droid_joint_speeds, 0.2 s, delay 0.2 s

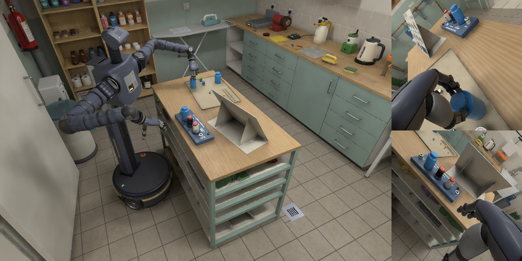R joints 128 89 -117 111 115 -68 -36, 432 -362 1093, 0 0 -100, 56 83 0, 96, tips 15 -12 123, 21 106 124, 4 106 125, -13 107 122, -28 104 102. L joints 78 99 -93 85 132 -70 -87, 364 553 965, 0 0 -100, -50 87 0, 30, tips 15 -24 124, 24 -69 125, 6 -69 125, -10 -40 63, -21 -39 56. Torso joints 728. Base. Camera 994 -1260 1930, -26 73 -63, 96 29 -5

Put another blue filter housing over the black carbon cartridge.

[-0.01, -0.01, -0.01, 0.00, -0.01, 0.02, 0.00, 0.00, 0.000, 0.000, 0.000, 0.000, 0.000, 0.000, 0.000, 0.000, 0.000, 0.000, 0.000, 0.000, 0.000, 0.000, 0.000, 0.15, 0.10, 0.13, 0.76, -0.37, 0.39, 1.12, 0.84, -0.005, 0.004, 0.000, 0.000, 0.000, 0.000, 0.000, 0.000, 0.000, 0.000, 0.000, -0.009, -0.004, 0.002, -0.006, 0.005, 0.000, 0.000, 0.00]
